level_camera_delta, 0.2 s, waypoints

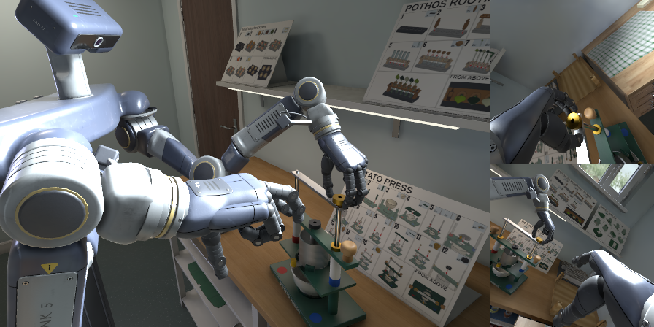R 2 235 329, 35 90 26, 81 -43 39, 96, tips 15 -12 123, 24 105 124, 7 106 126, -10 40 66, -21 39 60. L 187 324 594, 0 100 1, -52 0 85, 40, tips 12 -18 125, 24 -72 125, 6 -73 125, -10 -40 65, -22 -40 58. Base. Camera 675, -2 37 93, 100 6 0

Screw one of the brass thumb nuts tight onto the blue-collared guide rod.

R500500500500500500499t500500500i500500500m500500500r500500499l500500500 L501501501500500500498t501498500i500499500m500500500r500500501l501501502 B500500500
